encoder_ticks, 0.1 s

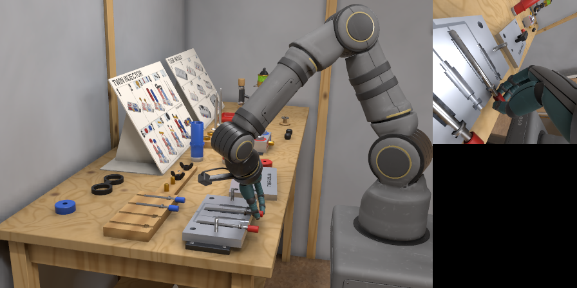R joints 22 22 46 122 -42 81 133, 336 17 38, -28 0 -96, 0 -100 -1, 8, tips 13 29 104, 20 49 106, 5 50 105. Torso joints 465. Base. Camera 218 947 476, 21 -93 -29, -97 -23 2
2293,2293,2575,3437,1574,2965,3556,8,13,29,104,20,49,106,5,50,105,465,0,0,2048

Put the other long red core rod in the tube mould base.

2289,2301,2571,3438,1569,2961,3564,0,15,43,99,19,41,103,4,44,103,465,0,0,2048
